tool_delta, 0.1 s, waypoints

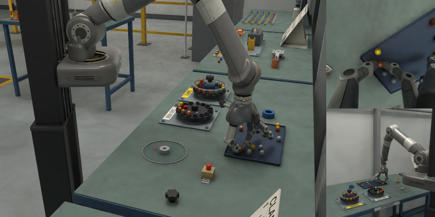R 270 638 1103, 4 100 3, 82 -5 56, 10, tips 0 -19 175, 30 121 160, 0 14 177, -30 122 159. Base. Camera 666, 0 41 91, 100 0 0

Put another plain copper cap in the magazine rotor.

R501501479500500500490t500514494i500490508m500479491r500489508 B500500500
